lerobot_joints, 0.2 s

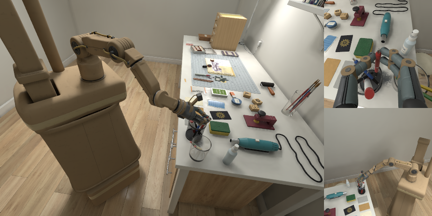R joints 74 71 63 93 43 -48, 338 -495 160, 74 -49 -45, -56 -83 -2, 5, tips 0 -10 122, 10 10 123, -10 9 124. Torso joints 464. Camera -113 -727 609, 49 56 -66, 79 -61 7
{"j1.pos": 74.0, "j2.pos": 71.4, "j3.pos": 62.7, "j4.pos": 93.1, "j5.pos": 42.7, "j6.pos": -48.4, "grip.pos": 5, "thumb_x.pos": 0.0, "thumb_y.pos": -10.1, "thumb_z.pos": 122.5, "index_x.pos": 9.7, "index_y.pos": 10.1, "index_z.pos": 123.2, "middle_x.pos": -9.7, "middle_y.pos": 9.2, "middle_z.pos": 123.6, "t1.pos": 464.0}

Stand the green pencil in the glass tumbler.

{"j1.pos": 73.2, "j2.pos": 73.1, "j3.pos": 64.4, "j4.pos": 100.4, "j5.pos": 41.9, "j6.pos": -54.5, "grip.pos": 0, "thumb_x.pos": 0.0, "thumb_y.pos": -5.8, "thumb_z.pos": 121.1, "index_x.pos": 9.7, "index_y.pos": 6.1, "index_z.pos": 121.9, "middle_x.pos": -9.7, "middle_y.pos": 4.9, "middle_z.pos": 121.5, "t1.pos": 464.0}
